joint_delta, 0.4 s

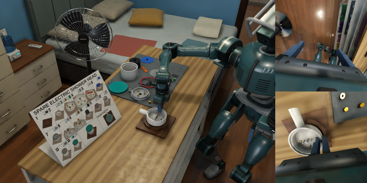R joints 82 51 -82 95 -95 92 109, 489 -265 874, 0 -1 -100, -90 -43 1, 9. L joints 135 52 -123 102 -64 90 -125, 436 276 1037, 0 0 -100, 22 -98 0, 110. Torso joints 326. Base. Camera 1212 490 1802, -48 -63 -61, -80 60 0

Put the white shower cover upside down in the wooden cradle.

R482510497506490474491491 B500500500
